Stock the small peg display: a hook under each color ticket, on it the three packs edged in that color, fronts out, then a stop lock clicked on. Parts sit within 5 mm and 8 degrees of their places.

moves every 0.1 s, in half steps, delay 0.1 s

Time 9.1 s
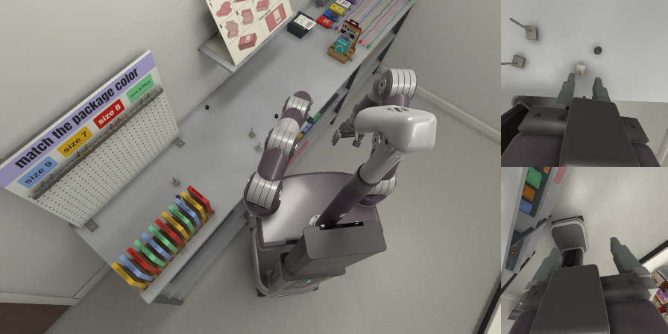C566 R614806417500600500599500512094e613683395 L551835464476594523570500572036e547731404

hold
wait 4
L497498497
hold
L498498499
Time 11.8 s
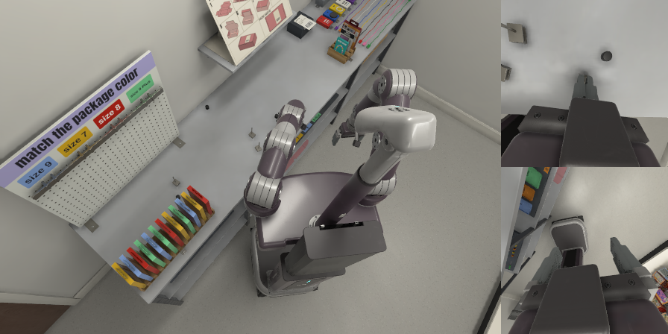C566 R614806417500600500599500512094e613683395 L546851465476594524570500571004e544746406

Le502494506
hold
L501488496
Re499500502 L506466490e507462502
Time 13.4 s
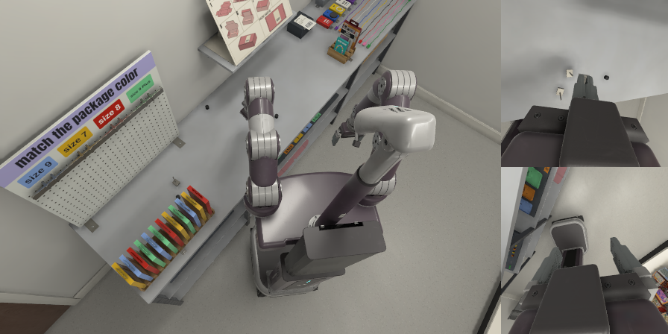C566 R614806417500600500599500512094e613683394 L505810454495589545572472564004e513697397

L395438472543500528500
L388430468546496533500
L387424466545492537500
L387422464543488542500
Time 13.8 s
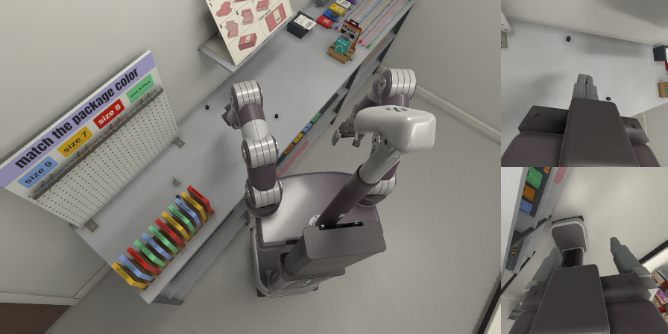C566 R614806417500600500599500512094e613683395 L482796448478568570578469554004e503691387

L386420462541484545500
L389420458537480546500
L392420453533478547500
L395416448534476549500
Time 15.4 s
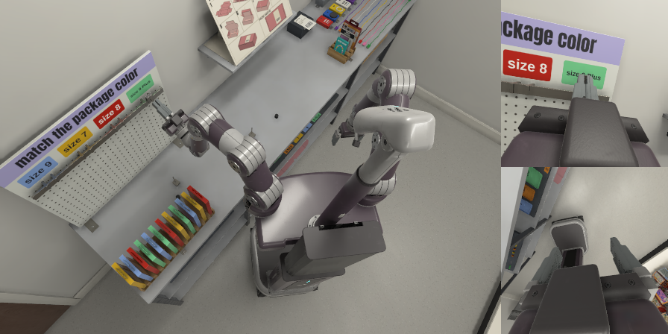C566 R614806417500600500599500512094e613683395 L417746421430458558563500577004e474704374

hold
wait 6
L505496496
hold
hold
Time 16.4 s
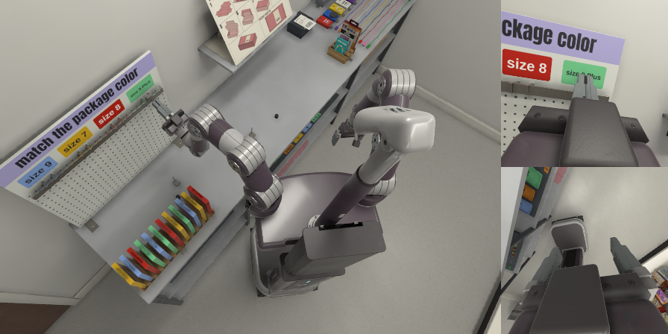C566 R614806417500600500599500512094e613683395 L417746421430458558564500577004e474704374

L502498499
hold
hold
L497504503
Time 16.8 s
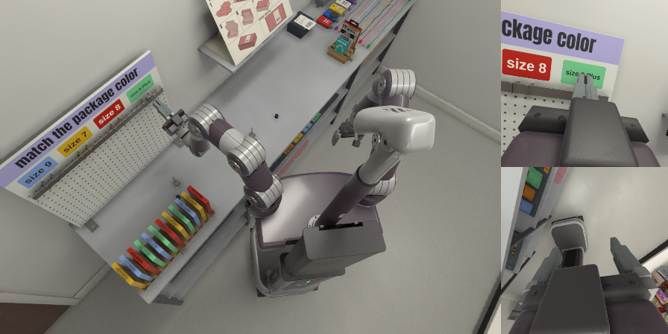C566 R614806417500600500599500512094e613683395 L417746421430458558564500577004e474704374

L492512510
L491514513498500501500
L491512511
L493512506
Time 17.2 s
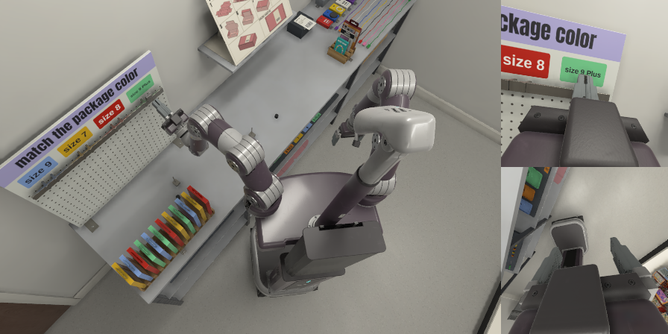C566 R614806417500600500599500512094e613683395 L416748424430458558564500577004e473707375

L499510502
L498506501
L496502501
L495500504
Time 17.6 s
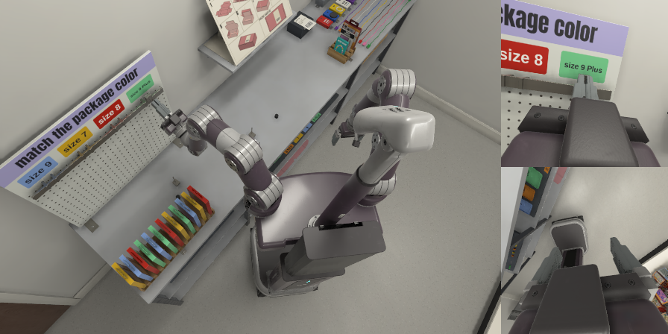C566 R614806417500600500599500512094e613683395 L414751425430459558564501577004e472710376

L493500506
L495498505494500491500
L497496503488500487500
L498498501489502489500
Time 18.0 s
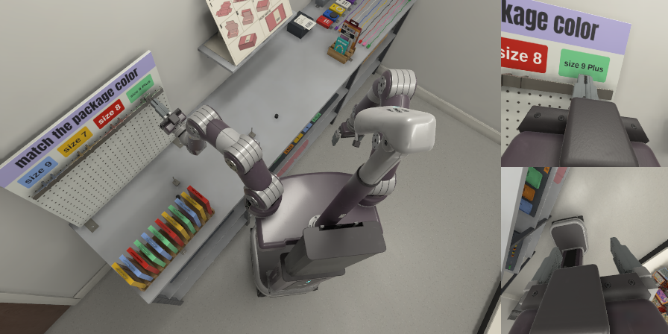C566 R614806417500600500599500512094e613683395 L413752426429462559563501577004e472709376

L500506500494502491500
L499514498
L501520498
L501520498501500502500
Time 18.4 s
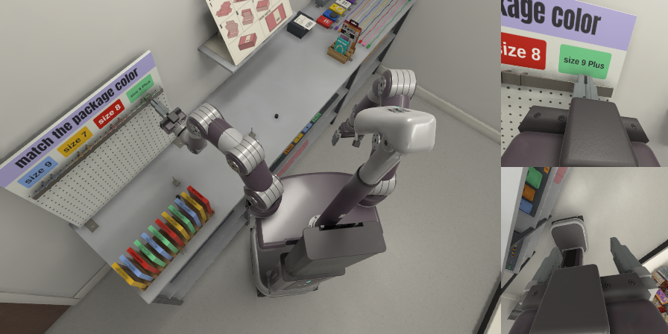C566 R614806417500600500599500512094e613683395 L413753426427469561564501577004e473706375

L503518497501500502500
hold
hold
hold
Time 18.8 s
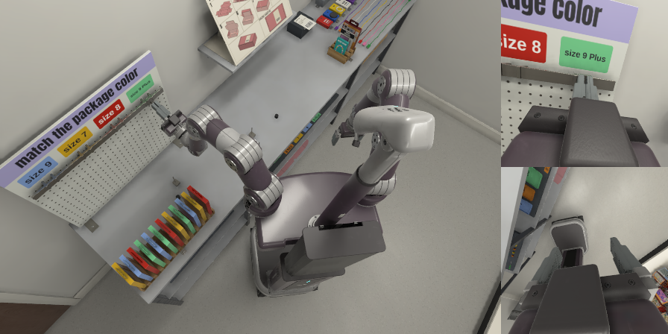C566 R614806417500600500599500512094e613683395 L413757426427468561564501577004e472710376

L501498498500500500532
hold
hold
hold
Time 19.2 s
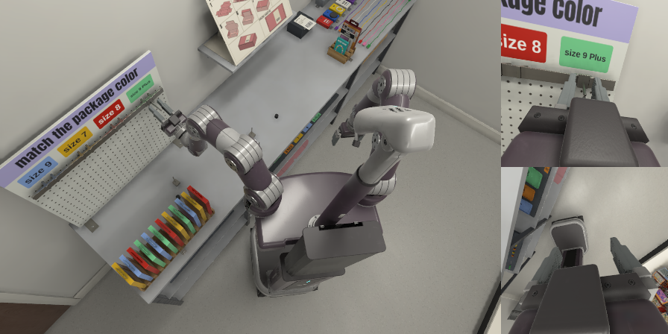C566 R614806417500600500599500512094e613683395 L413757426427468561564501577036e471710376

L511498489
L529498476
L554506469496506499500
L583522469486516495500
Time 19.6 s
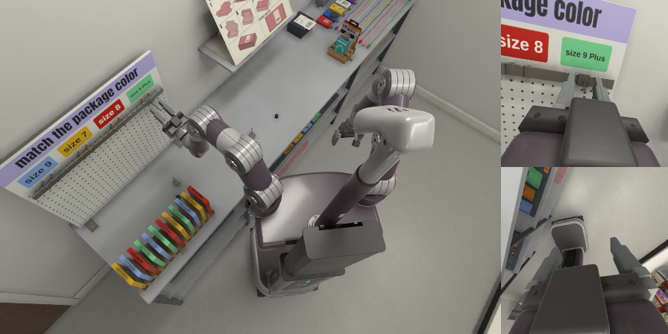C566 R614806417500600500599500512094e613683395 L416757424427468561564501577036e472709376

L596542488477530492500
L595562520466544489500
L587576545457554487500
L583578554455558487500
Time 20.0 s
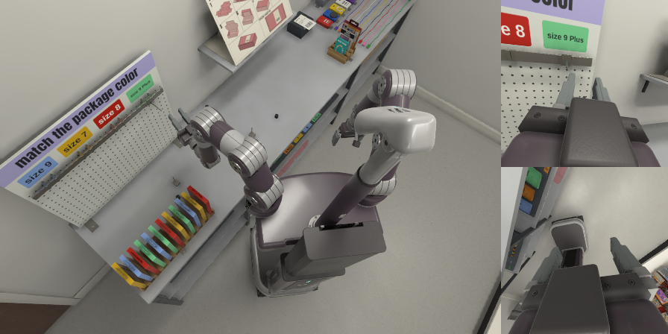C566 R614806417500600500599500512094e613683395 L435766422440484579579508561036e474706372

L583578552454558490500
L586576549454558490500
L588576542452560492500
L587578537451560497500
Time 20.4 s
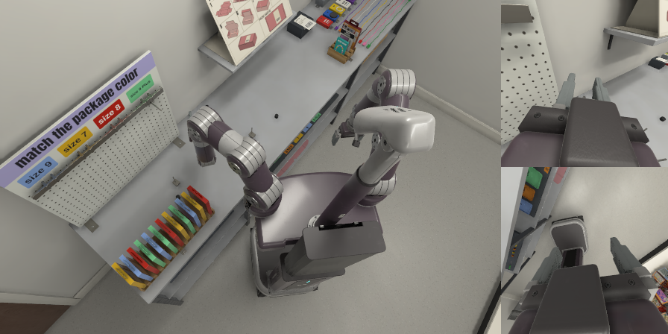C566 R614806417500600500599500512094e613683395 L452783435478518596597514520036e473704372

L586578533450558499500
L587578530451556501500
L590578525450554505500
L593578522449554510500
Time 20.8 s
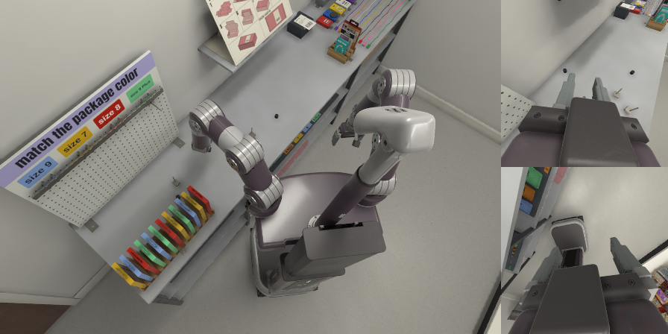C566 R614806417500600500599500512094e613683395 L471800443518551584596510473036e474704379

L595580520450552514500
L594582518452548521500
L593582516457544526500
L589580513463538531500
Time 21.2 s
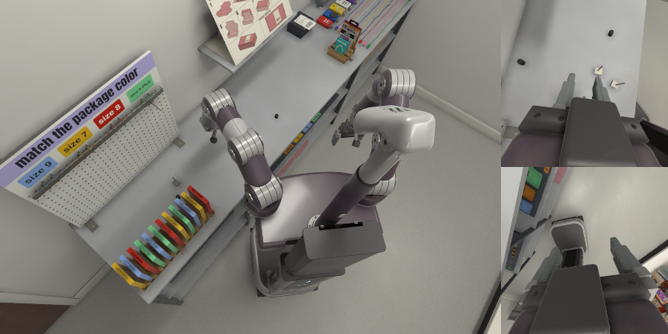C566 R614806417500600500599500512094e613683395 L491819448538580547577501436036e484709394

L573570511475528530500
L550554509487516520500
L528538505494508510500
L511522501
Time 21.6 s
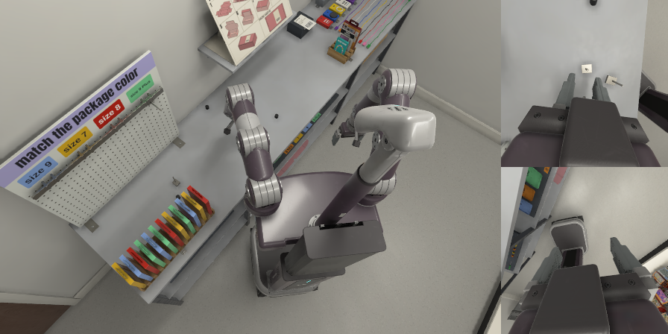C566 R614806417500600500599500512094e613683395 L507835451528593522561500421036e498719406

L504510499500500500500
hold
hold
hold
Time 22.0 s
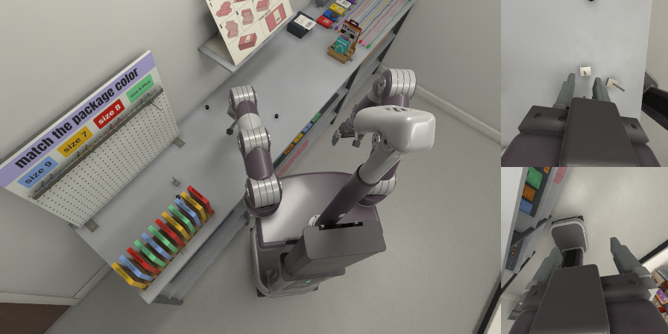C566 R614806417500600500599500512094e613683395 L508838452527594521560500420036e500722408

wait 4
L499498498
hold
L499498498
hold
hold
L506516500
L514534505
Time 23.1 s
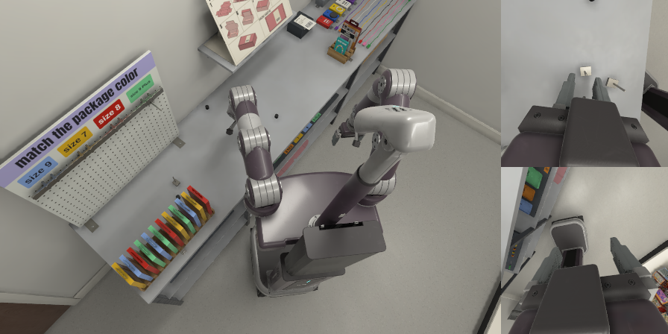C566 R614806417500600500599500512094e613683395 L508838452527594521560500420036e500722408

L517548508
L517550510
L514540507
L507524502
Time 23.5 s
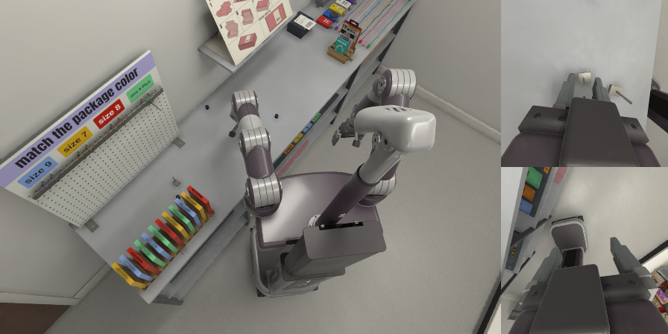C566 R614806417500600500599500512094e613683395 L511848454528594521560500420036e502731410

L502508499
hold
L501498498
L501500498500500500464
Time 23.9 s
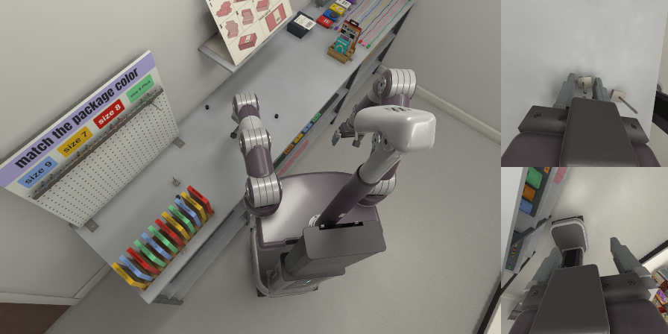C566 R614806417500600500599500512094e613683395 L512851454527594521560500420036e503734411

hold
L499498498
hold
hold
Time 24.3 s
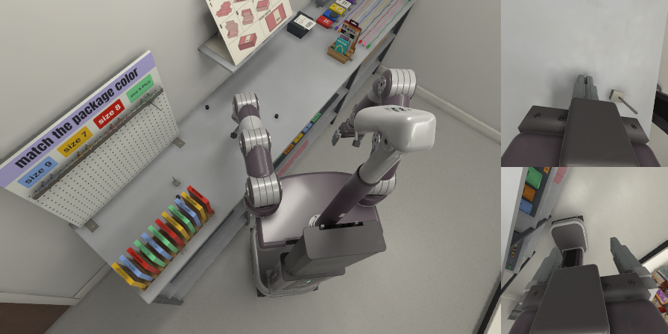C566 R614806417500600500599500512094e613683395 L512851454527594521560500420004e503734411

hold
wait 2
L494476493
L486452487
L472428481498494494500
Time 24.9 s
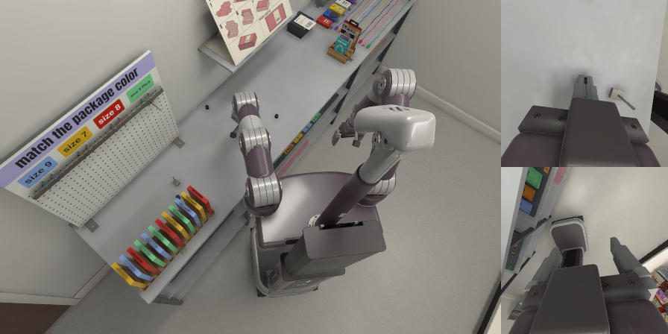C566 R614806417500600500599500512094e613683395 L511848454527594521560501420004e502733410

L458412474501488487500
L440408469504474476500
L427416466505460465500
L417424469511452458500
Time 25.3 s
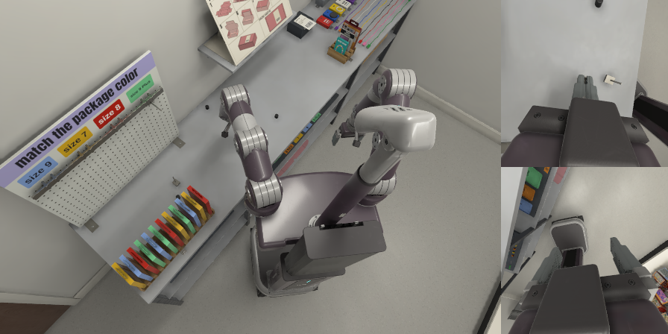C566 R614806417500600500599500512094e613683395 L501830448535589528571494430004e494717404

L414428472518448458500
L414432472521444461500
L415434469523442463500
L414434465525442464500
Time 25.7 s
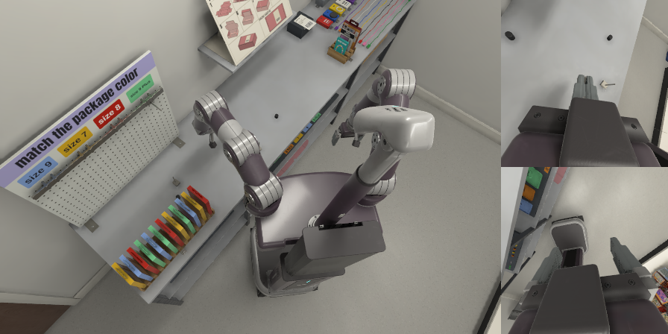C566 R614806417500600500599500512094e613683395 L482815442543572555589476461004e476710390

L413434463527442468500
L413436463528440472500
L413436463528440472500
L412436460530440473500
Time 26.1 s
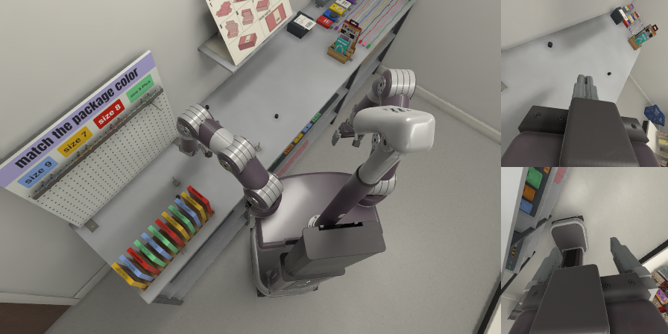C566 R614806417500600500599500512094e613683395 L463801434526549583591459496004e465706375

L411436456531438475500
L413436453531438477500
L414436449531438477500
L413436445534438478500
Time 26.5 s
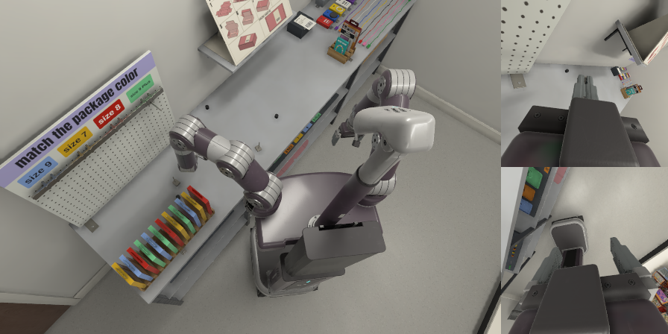C566 R614806417500600500599500512094e613683395 L444788425491528596577441524004e460704364

L412436441536438480500
L412434437537438482500
L415432432537440482500
L417428429539440485500
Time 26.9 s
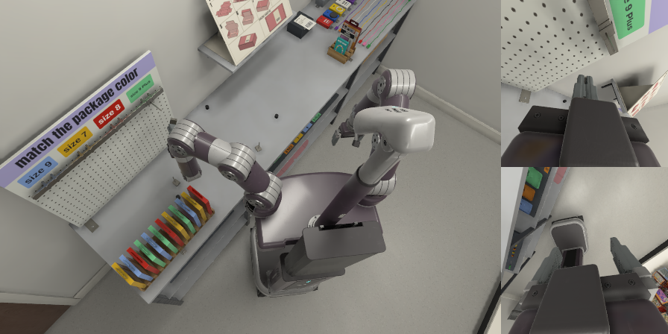C566 R614806417500600500599500512094e613683395 L425775412451508587552423537004e460702358

L418426427542440488500
L420422426543440490500
L423422430544442492500
L427432443542450495500
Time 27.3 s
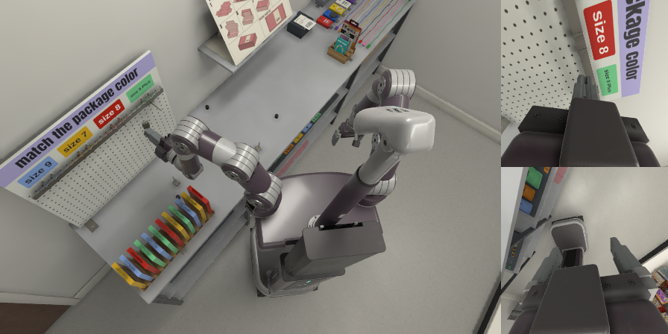C566 R614806417500600500599500512094e613683395 L407759396419492558530409529004e464696358

L433444460536460496500
L447466487522474498500
L463486508
L477494515
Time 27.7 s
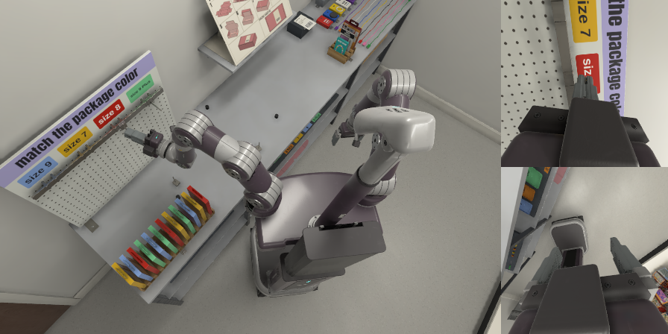C566 R614806417500600500599500512094e613683395 L394750391407484534522404516004e466693361

L488496509
hold
hold
hold
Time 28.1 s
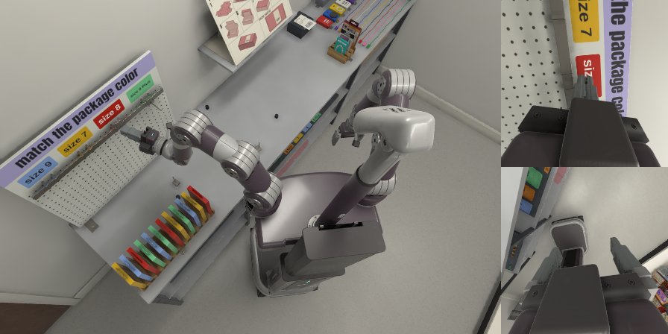C566 R614806417500600500599500512094e613683395 L391750393407484534522404516004e466694362

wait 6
L503496497
hold
hold
L499502502502498499500
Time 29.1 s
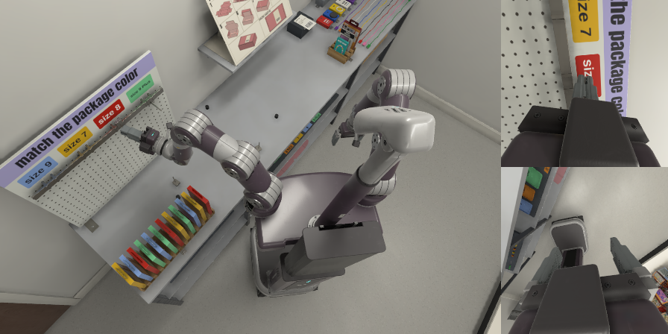C566 R614806417500600500599500512094e613683395 L391750393407484534522404516004e466694362

L495508505
L495510505502498499500
L497510503
L498506501
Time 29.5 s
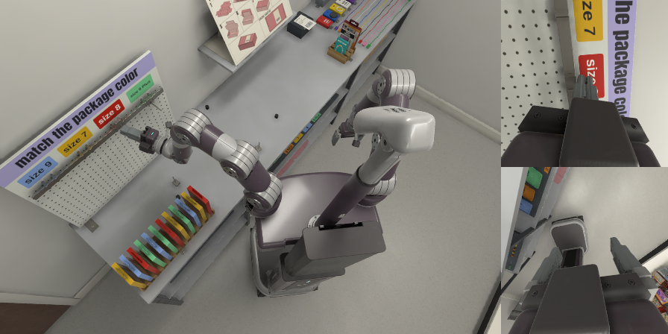C566 R614806417500600500599500512094e613683395 L390752394407484532521404515004e465696364

L498500501
L496498501
L493498504498500499500
L495498504494500491500
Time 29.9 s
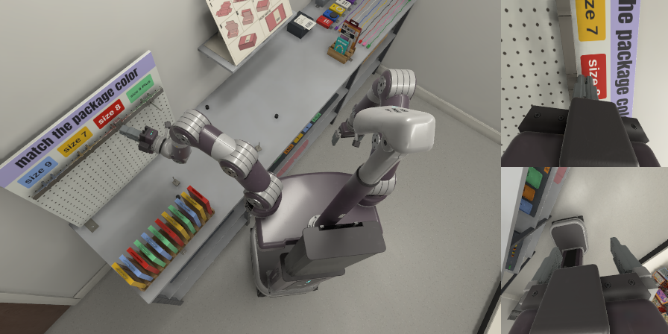C566 R614806417500600500599500512094e613683395 L388753395407484532521404515004e464697364

L499498502490500486500
L500500500491500488500
L502506499492500492500
L501514498
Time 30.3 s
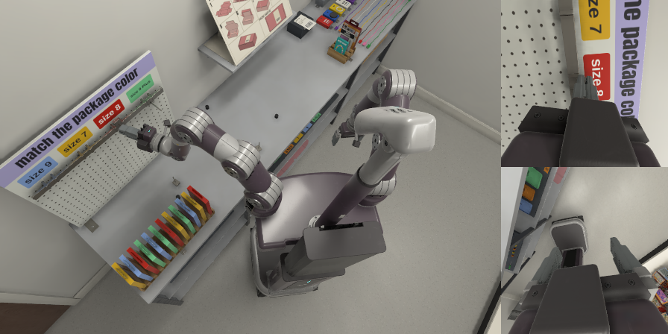C566 R614806417500600500599500512094e613683395 L388753395406494533513403522004e466693363

L503518497500500500500
L503518497502500501500
L503514497503500503500
L503506497
